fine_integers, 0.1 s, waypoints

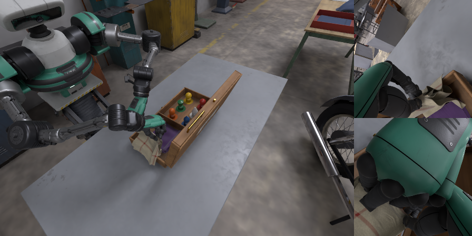R 610 18 140, 23 0 -97, 1 100 0, 0, tips 18 35 125, 23 50 126, 7 50 125, -11 43 56, -22 42 51. L 524 11 146, 24 0 -97, 0 100 0, 0, tips 15 -35 125, 23 -49 125, 8 -50 126, -10 -43 56, -22 -42 51. Base. Camera 919 -226 681, -42 51 -75, 81 59 -5
61012,1798,14031,192,29053,4,27,1753,3497,12466,2304,5049,12564,673,4997,12471,-1052,4310,5574,-2195,4192,5088,52374,1125,14640,-29,28986,-27,0,1477,-3497,12498,2338,-4924,12538,840,-4957,12628,-996,-4311,5571,-2168,-4160,5074,0,0,0

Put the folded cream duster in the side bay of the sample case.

61117,5565,9417,180,29018,-58,0,1741,5359,11830,2123,3972,12153,563,4265,12082,-1076,4344,5549,-2151,4188,5087,52410,4931,10004,-42,28981,-24,0,1643,-5486,11795,2168,-4083,12152,531,-3952,12102,-1009,-4339,5551,-2095,-4078,5146,-6,-50,0
